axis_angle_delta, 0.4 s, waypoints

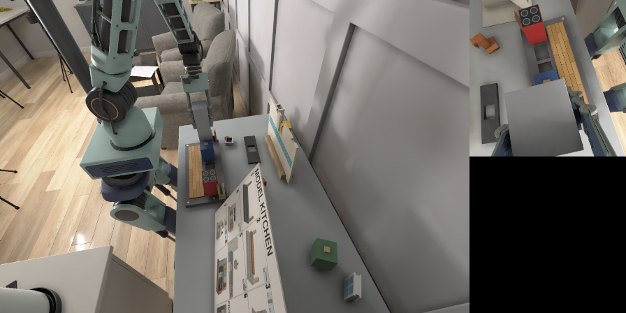R 267 87 178, 0 -44 -90, -100 0 0, 53. Base. Camera 314 -602 698, 7 68 -73, 99 -16 -5

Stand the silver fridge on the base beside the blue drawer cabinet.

position: 0.0 0.0 -0.5; rotation: 0.90 -0.31 0.31 0.1; gripper: 4.3
base: 0.0 0.0 0.0
